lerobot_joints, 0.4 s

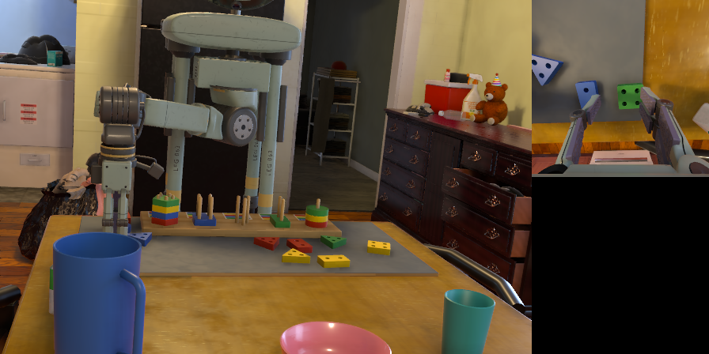R joints 58 98 -86 64 -84 97 -84, 799 -281 70, -1 1 -100, 100 0 -1, 62. Torso joints 561. Base. Camera 2036 -239 451, -96 19 -20, 17 98 8
{"j1.pos": 58.4, "j2.pos": 97.8, "j3.pos": -86.4, "j4.pos": 63.6, "j5.pos": -83.9, "j6.pos": 97.2, "j7.pos": -84.1, "grip.pos": 52, "t1.pos": 561.1, "forward.pos": 0.0, "left.pos": 0.0, "turn_left.pos": 0.0}

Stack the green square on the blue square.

{"j1.pos": 55.2, "j2.pos": 96.6, "j3.pos": -87.6, "j4.pos": 57.9, "j5.pos": -85.7, "j6.pos": 95.4, "j7.pos": -91.3, "grip.pos": 52, "t1.pos": 561.1, "forward.pos": 0.0, "left.pos": 0.0, "turn_left.pos": 0.0}
